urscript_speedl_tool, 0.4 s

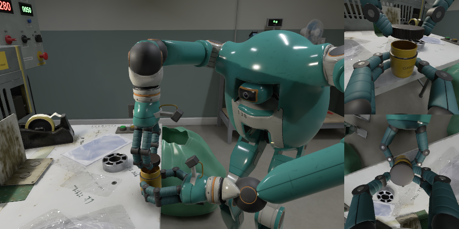R -57 285 496, 0 100 0, -26 0 -97, 44, tips 0 -32 145, 12 30 147, -12 30 147. L -52 354 488, -92 14 38, 38 -1 93, 45, tips 0 34 145, 12 -28 146, -12 -28 146. Camera 381, 0 33 94, 100 1 0

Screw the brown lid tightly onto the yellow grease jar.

speedl(in_tool([0.003, 0.007, 0.007, -0.01, 0.01, -0.04]), a=5) # right
rq_move(195) # right
set_thumb([0.000, 0.000, 0.000]) # right
set_index([0.000, 0.000, 0.000]) # right
set_middle([0.000, 0.000, 0.000]) # right
speedl(in_tool([0.000, 0.000, 0.000, 0.00, 0.00, 0.00]), a=5) # left
rq_move(194) # left
set_thumb([0.000, 0.000, 0.000]) # left
set_index([0.000, 0.000, 0.000]) # left
set_middle([0.000, 0.000, 0.000]) # left
